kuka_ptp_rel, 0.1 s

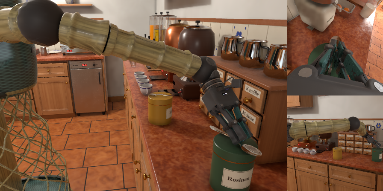R joints 97 49 59 62 53 73 102, 942 -723 185, 21 -75 -63, -96 -27 -1, 7. Torso joints 787. Camera 610 -1202 495, 13 93 -35, 99 -14 -1

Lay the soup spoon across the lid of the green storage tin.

PTP_REL {A1 -0.06, A2 -0.01, A3 0.01, A4 -0.06, A5 0.03, A6 -0.08, A7 -0.02}
GRIP(35.7)
